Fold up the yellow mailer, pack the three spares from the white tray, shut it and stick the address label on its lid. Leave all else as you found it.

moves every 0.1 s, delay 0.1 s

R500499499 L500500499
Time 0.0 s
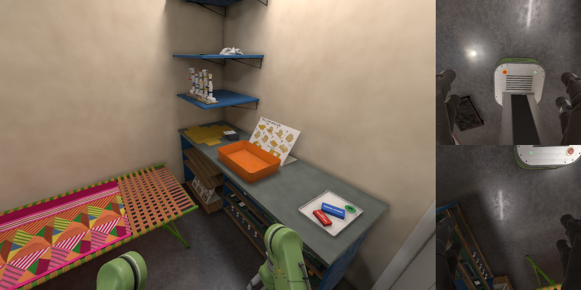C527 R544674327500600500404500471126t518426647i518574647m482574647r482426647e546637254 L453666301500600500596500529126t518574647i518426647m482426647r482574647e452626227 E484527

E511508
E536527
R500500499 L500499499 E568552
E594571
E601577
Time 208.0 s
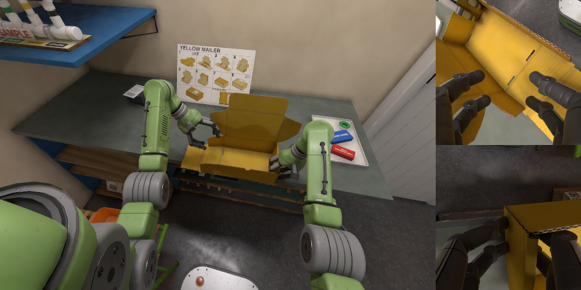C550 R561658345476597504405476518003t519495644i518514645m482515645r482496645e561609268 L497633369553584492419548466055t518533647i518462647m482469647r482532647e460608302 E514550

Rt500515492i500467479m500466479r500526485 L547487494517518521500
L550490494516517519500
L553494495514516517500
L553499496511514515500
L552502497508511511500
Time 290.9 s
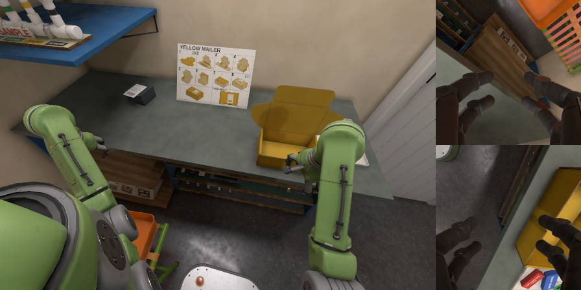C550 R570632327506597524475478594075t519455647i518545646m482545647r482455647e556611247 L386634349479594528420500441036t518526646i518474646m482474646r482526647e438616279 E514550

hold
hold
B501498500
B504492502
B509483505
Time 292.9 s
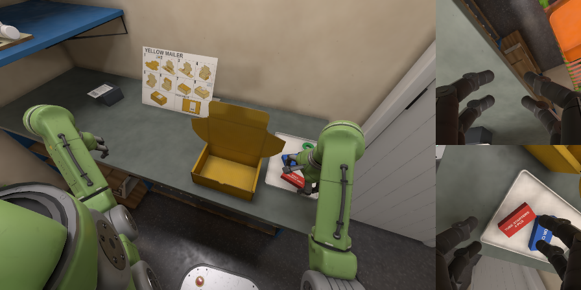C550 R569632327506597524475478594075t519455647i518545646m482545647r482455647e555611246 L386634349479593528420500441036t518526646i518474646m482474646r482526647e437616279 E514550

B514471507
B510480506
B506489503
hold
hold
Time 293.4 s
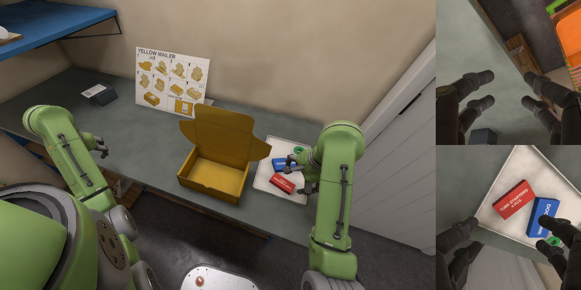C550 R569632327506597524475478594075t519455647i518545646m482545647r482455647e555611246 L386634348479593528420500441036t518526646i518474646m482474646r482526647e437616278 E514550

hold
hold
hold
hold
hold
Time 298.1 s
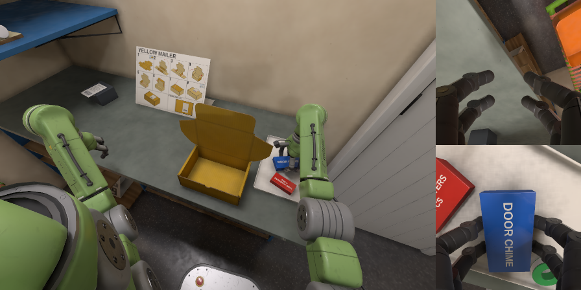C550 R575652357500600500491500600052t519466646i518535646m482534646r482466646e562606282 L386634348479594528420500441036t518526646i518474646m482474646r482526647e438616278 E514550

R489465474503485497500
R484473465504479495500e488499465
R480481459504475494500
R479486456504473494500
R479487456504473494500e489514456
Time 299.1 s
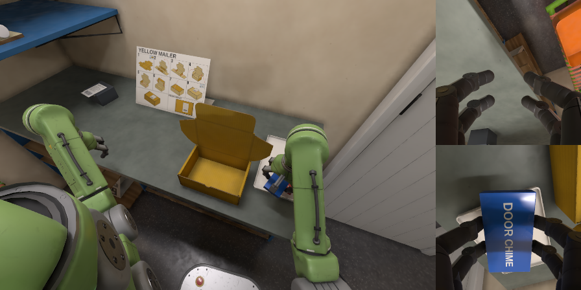C550 R549632324509596525419493558052t519466646i518535646m482534646r482466646e552614245 L386633349479594528420500441036t518526646i518474646m482474646r482526647e438615279 E514550

R447497513497489500500
R448499520498492502500
R448500522499493502500
R448500523497494502500e478491533
R449499523495494501500e475486537
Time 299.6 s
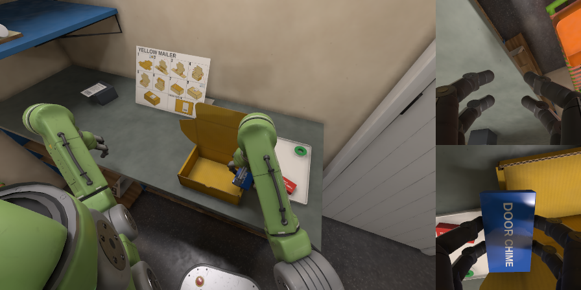C550 R521632333505598521411496545052t519467646i518535646m482534646r482466646e543608258 L386633349479594528420500441036t518526646i518474646m482474646r482526647e439616279 E514550

R449498524495495501500e474483537
R449499523496495502500e474478532 Le500500500
R453503521496495501500
R460506518495495500500
R476504511
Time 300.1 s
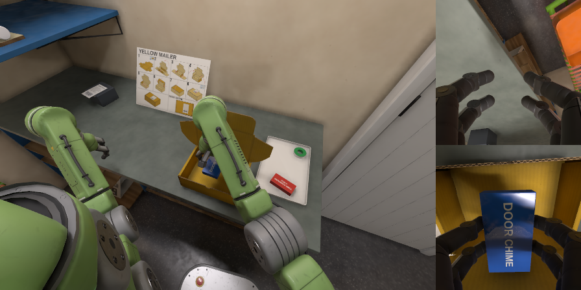C550 R494636345505599509407501536052t519467646i518535646m482534646r482466646e529599275 L386635348479594528420500441036t518526646i518474646m482474646r482526647e439617278 E514550

R492500503
hold
hold
hold
hold
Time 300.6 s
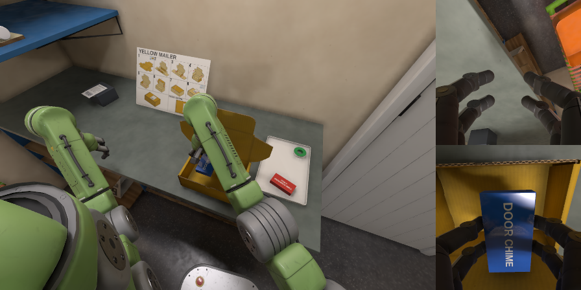C550 R493636346504599510407500536052t519467646i518535646m482534646r482466646e527599276 L386635349479594529420500441036t518526646i518474646m482474646r482526647e439617278 E514550

R499516501496500502500
R499533502492499504500
R500539501493500503500
R501536500496500502500
R501530499
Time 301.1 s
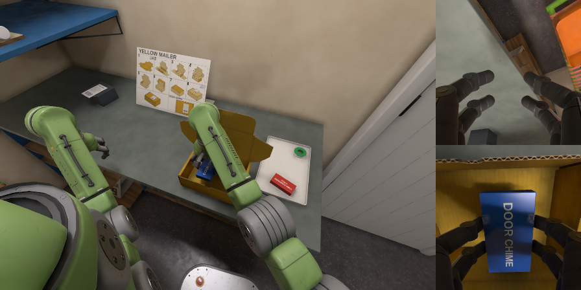C550 R493651346500600500407500536052t519467646i518535646m482534646r482466646e528604279 L386635348479594528420500441036t518526646i518474646m482474646r482526647e439617278 E514550

R501523498
R501517498
R501513499
R501507499
hold
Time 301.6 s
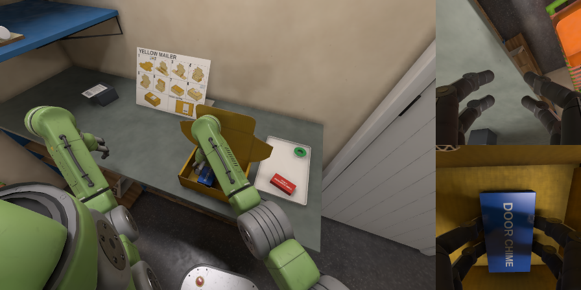C550 R493660347500600500406500535052t519467646i518535646m482534646r482466646e529609278 L386635348479594528420500441036t518526646i518474646m482474646r482526647e439617278 E514550

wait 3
Rt500513498i500480496m500480496r500519496
Rt500504499i500493499m500493499r500507499
Rt500499500i500501500m500501500r500499500
Rt500499500i500501500m500501500r500499500
Rt500499500i500502500m500502500r500499500
Rt500498500i500502500m500502500r500498500
Rt500495500i500505500m500505500r500494500
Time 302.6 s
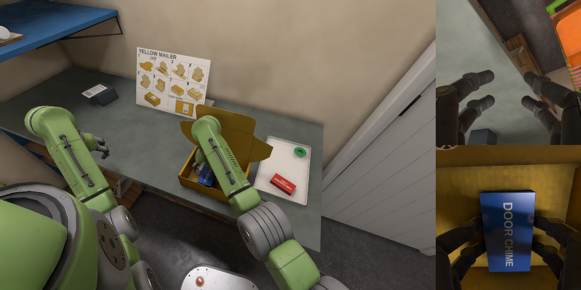C550 R493660346500600500406500535058t519464646i518537646m482537647r482464647e529609278 L386635348479594528420500441036t518526646i518474646m482474646r482526647e439617278 E514550

Rr500495500
Ri500503500m500503500
hold
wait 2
R500498499
R500492499
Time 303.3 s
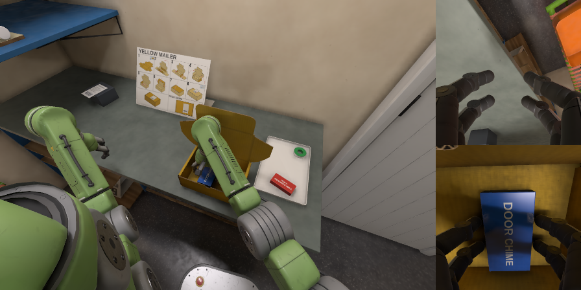C550 R493660346500600500406500535066t519459646i518541646m482541647r482459647e529608278 L386635348479594528420500441036t518526646i518474646m482474646r482526647e439617278 E514550

R501483499
R501471499
R501460499
R503453497506500497500
R508453494511498495500
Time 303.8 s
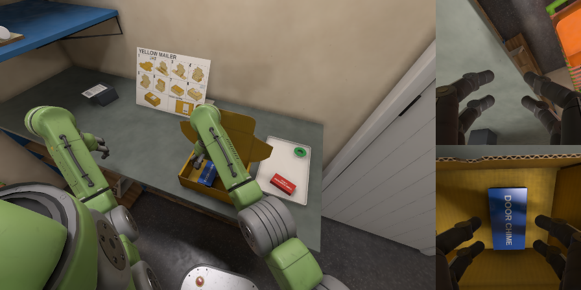C550 R493644346501600504406500535066t519459646i518541646m482541647r482459647e528601278 L386635348479594528420500441036t518526646i518474646m482474646r482526647e439617278 E514550

R523467486510493495500
R539483480506489495500
R548494477503487496500
R550497476502486496500
R550499476503486496500
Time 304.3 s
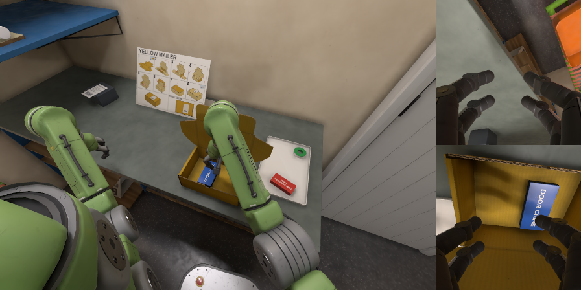C550 R512634337505598518401502517066t519459646i518541646m482541647r482459647e538605263 L386635349479594528420500441036t518526646i518474646m482474646r482526647e439617278 E514550

R550500476504486497500
R550500475502486496500
R551499476499486495500
R551500478498486495500
R552501482499485496500
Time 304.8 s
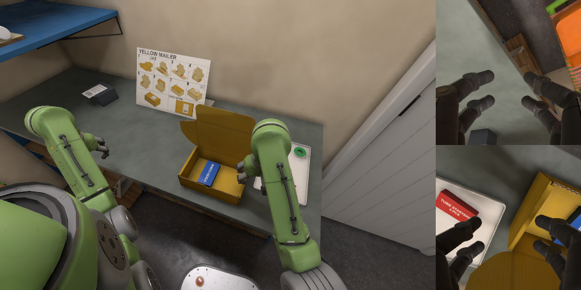C550 R539633326506597523401508491066t519459646i518541646m482541647r482459647e550612247 L386635349479594528420500441036t518526646i518474646m482474646r482526647e439617279 E514550

R552503492499482496500
R552504504498479496500e510509508
R548505520496478497500e511504526
R542507531495478497500e513496537
R537507539495479498500e514490543
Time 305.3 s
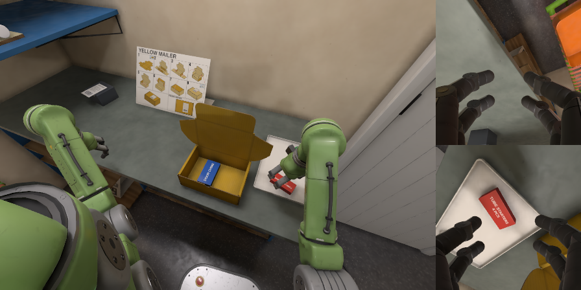C550 R564634332502598519412511454066t519459646i518541646m482541647r482459647e556613254 L386633349479594529420500441036t518526646i518474646m482474646r482526647e438616279 E514550

R533507542495480498500e515488546
R532506542495480498500e516485547
R532507542496479498500e517483546
R532507543496479498500e518482546
R531508544496480498500
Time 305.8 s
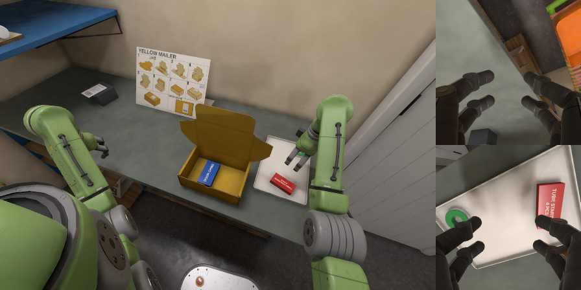C550 R582639357499600506439504421066t519459646i518541646m482541647r482459647e565604279 L386634349479593529420500441036t518526646i518474646m482474646r482526647e438616278 E514550

R531508543496480498500
R529510541497481498500
R525518533498484498500
R518525524499488498500
R509519512501494499500
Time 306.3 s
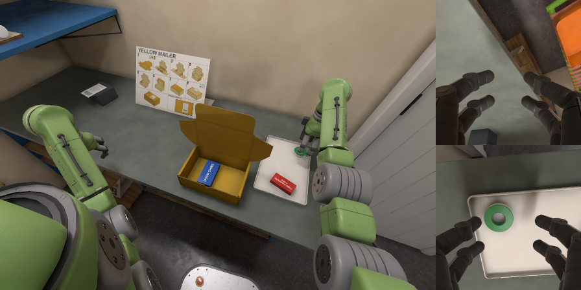C550 R594648373499600498463498407066t519459646i518541646m482541647r482459647e574595300 L386634348479594528420500441036t518526646i518474646m482474646r482526647e438616278 E514550

R503507503502498499500
hold
hold
hold
hold
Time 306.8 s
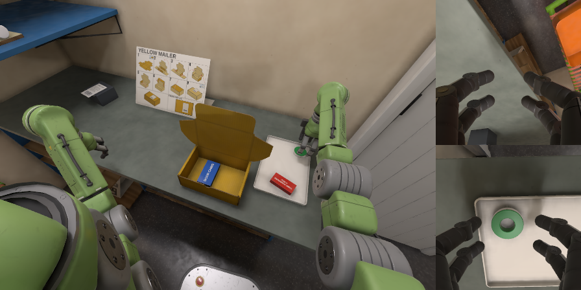C550 R595649375500600500464500407066t519459646i518541646m482541647r482459647e574596301 L386634348479594528420500441036t518526646i518474646m482474646r482526647e438616278 E514550

R499508500t500505500i500495500m500495500r500505500
R498515500
R498516499t500505500i500495500m500495500r500505500
R500513499t500501500i500498500m500498500r500502500
R500513498t500506499i500491499m500491499r500509499
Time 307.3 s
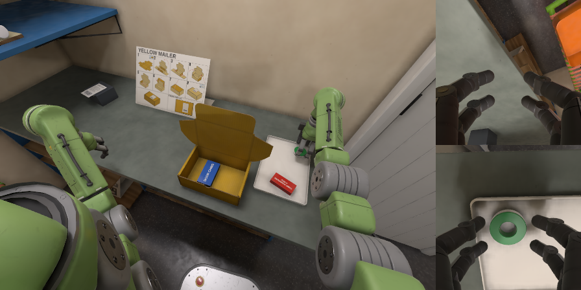C550 R594656375500600500464500407056t519464647i518536646m482536647r482464647e573598301 L386634348479594528420500441036t518526646i518474646m482474646r482526647e438616278 E514550

R500512498t500502500i500498500m500498500r500502500
R500508498t500505499i500493499m500493499r500507499
Rt500498500i500502500m500502500r500498500
hold
Rt500498501i500503501
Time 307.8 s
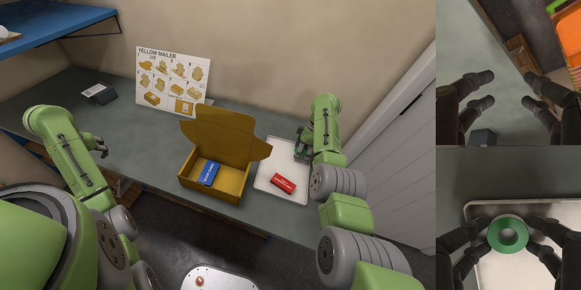C550 R594660375500600500464500407050t519467646i518532646m482532646r482468646e573600301 L386634348479594528420500441036t518526646i518474646m482474646r482526647e438616278 E514550

Rt500502501i500498501m500497501r500503501
Rt500504500i500496500
Rt500505500i500495500m500495500r500505500
Rt500505500i500495500m500495500r500506500
Rt500505500i500495500m500495500r500506500
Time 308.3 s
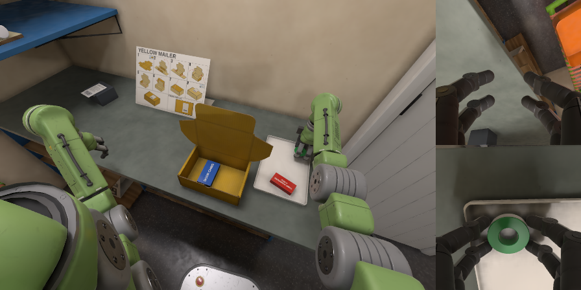C550 R594660375500600500464500407042t519471647i518529647m482529647r482471647e573600301 L386634348479594528420500441036t518526646i518474646m482474646r482526647e438616278 E514550

Rt500505500i500499500m500495500r500501500
Rt500503499i500495498m500495498r500506498
Rt500509497i500485496m500485495r500516495
Rt500516494i500476492m500476491r500525491
Rt500517494i500474491m500475491r500526490
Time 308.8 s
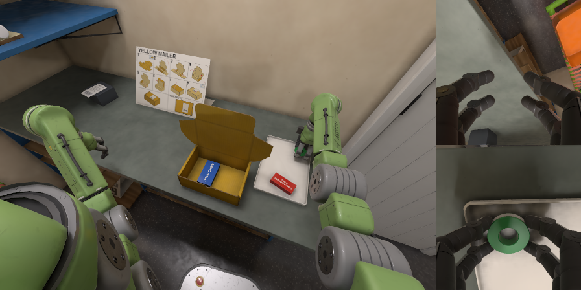C550 R594660375500600500464500407037t519475646i518527646m482526646r482474646e573600301 L386634348479594528420500441036t518526646i518474646m482474646r482526647e438616278 E514550

Rm500476492r500525491
hold
Ri500476492
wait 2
R500483499
R499467497
R492462488502500500500
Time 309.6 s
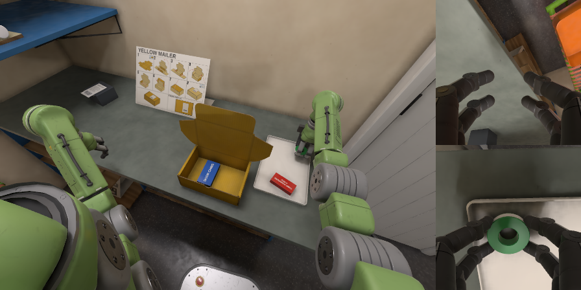C550 R594653375500600500464500407036t519475646i518526646m482525646r482474646e573598300 L386634348479594528420500441036t518526646i518474646m482474646r482526647e438616278 E514550

R484468476502500499500
R477477465503500499500
R472484458504500499500
R470489454504500498500
R469490454504500498500
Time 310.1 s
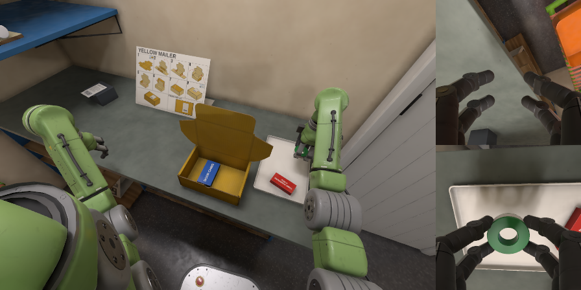C550 R582641357504600509464510407035t519475646i518526646m482525646r482474646e565607281 L386634348479594528420500441036t518526646i518474646m482474646r482526647e438616278 E514550

R469490454504500499500
R469490454503500499500
R470490454503500499500e484499451 Le500501501
R469491455504500499500e486502453
R465491458505499499500e488508456
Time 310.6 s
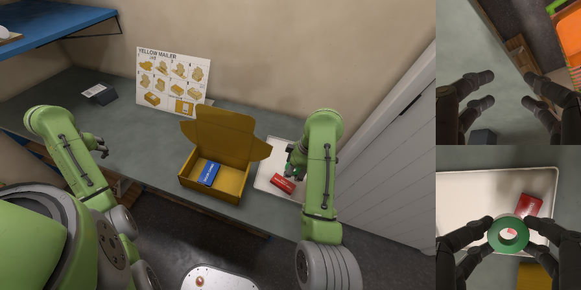C550 R566636334507598519465520409035t519475646i518526646m482525646r482474646e556612255 L386634349479594528420500441036t518526646i518474646m482474646r482526647e438617279 E514550

R461492464505499499500e489510463 Le501497498
R455493477502500500500e491502479
R450496491e491497498
R448499506498500503500e489495514
R449500516498500504500
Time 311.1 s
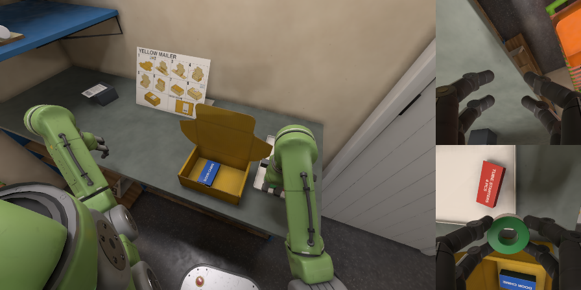C550 R541633325508597524465525410035t519475646i518526646m482525646r482474646e550614248 L386634349479594528420500441036t518526646i518474646m482474646r482526647e439616279 E514550

R450500521497500504500
R451500521496499504500
R455503520496499504500
R462506517497500503500
R478505510499500502500
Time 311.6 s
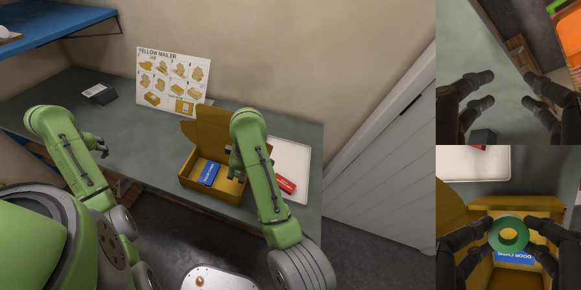C550 R517635336503599516464516408035t519475646i518526646m482525646r482474646e541608262 L386634349479594528420500441036t518526646i518474646m482474646r482526647e439616278 E514550

hold
R500500499
R501499498
R501499499500500501500
R500500499i501476492m501477492r501525492
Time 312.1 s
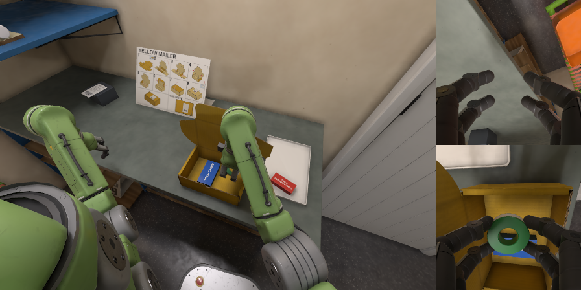C550 R515635337501599516464516408035t519475646i518526646m482525646r482474646e540608263 L386634349479594528420500441036t518526646i518474646m482474646r482526647e439616278 E514550

R500509499496500501500i501476492m501477492r501525492
R501525500489499501500i501476491m501477492r501525491
R502535500487499501500i501476491m501477492r501525491e500498514
R502537500491500501500i501476491m501477492r501525491e501505507
R501533499496500501500i501476492m501477492r501525491
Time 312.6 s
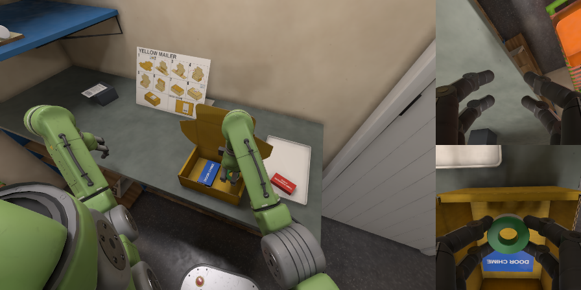C550 R515651336500600500464500407035t519475646i518526646m482525646r482474646e540608266 L386634349479594528420500441036t518526646i518474646m482474646r482526647e439616278 E514550

R501528498t499516495i501476492m501477492r501525491
R501521498i501476492m501477492r501525491
R501516498i501476492m501477493r501525492
R500509499i501476492m501477493r501525492
R501504499i501476492m501477492r501525492
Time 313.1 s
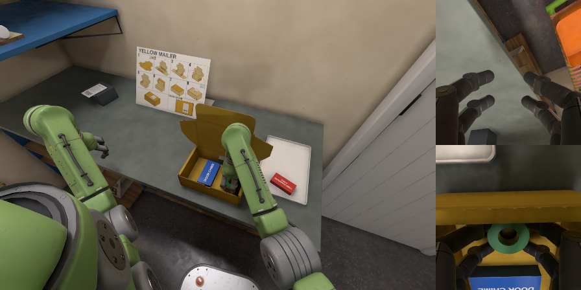C550 R515660336500600500465500406035t519475646i518526646m482525646r482474646e541614266 L386634349479594528420500441036t518526646i518474646m482474646r482526647e439616278 E514550

Ri501476492m502477492r501525491
Ri502476492m502477492r502525491
Ri502476492m502477492r502525491
R500499499t499508498i501487497m501488497r501513497
Rt500499500i500499500m500499500r500501500
Ri500501500m500501500r500499500
Rt500499500i500501500m500501500r500499500
Rt500499500i500501500m500502500r500499500
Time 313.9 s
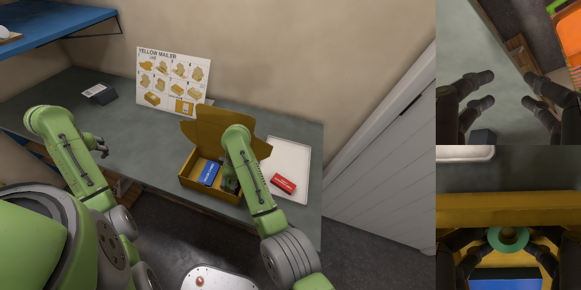C550 R515660336500600500465500406040t519473646i518528646m482527647r482472647e541614266 L386634349479594528420500441036t518526646i518474646m482474646r482526647e439616278 E514550

Rt500498500i500502500m500502500r500498500
Rt500491500i500509500m500509500r500491500
Rt499490500i500511500m500510500r500490500
Ri500507500m500508500r500493500
hold
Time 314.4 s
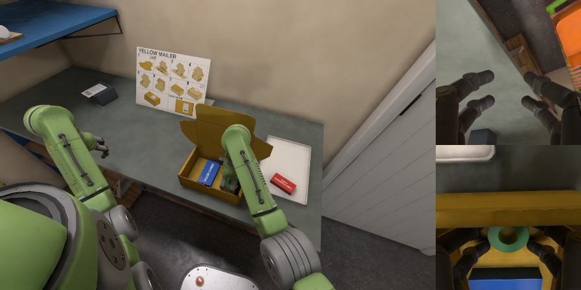C550 R515660336500600500465500406058t519464646i518537646m482536647r482464647e541614266 L386634349479594528420500441036t518526646i518474646m482474646r482526647e439616278 E514550

hold
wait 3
R501495499
R501488499
R501478499
R501466499
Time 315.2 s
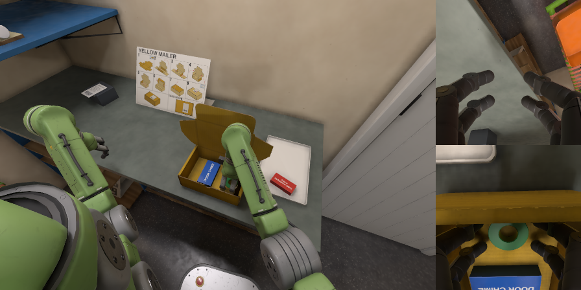C550 R515655336500600500465500406060t518462646i518538646m482538647r482462647e541612266 L386634349479594528420500441036t518526646i518474646m482474646r482526647e439616278 E514550

R501456498504500499500
R503451497512500497500
R514459491515502497500
R531474482514504498500
R544487477509505498500
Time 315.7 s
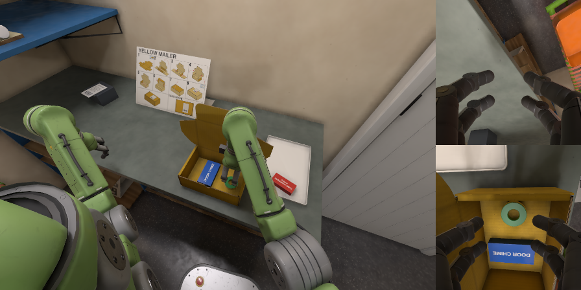C550 R519635334503599517463516409061t518462646i518538646m482538647r482462647e544608257 L386634348479594528420500441036t518526646i518474646m482474646r482526647e439616278 E514550

R549495476504505497500
R550499478501505498500
R550501479501505498500
R550503485500507499500
R551507494497509501500
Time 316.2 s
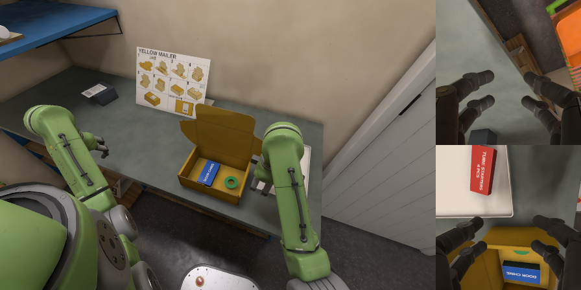C550 R545633324507597524455525414061t518462646i518538646m482538647r482462647e552612243 L386634349479594528420500441036t518526646i518474646m482474646r482526647e439616278 E514550

R547514508493511504500
R539520524491513505500
R529526530489512505500
R520533526487509505500
R511529515489506504500
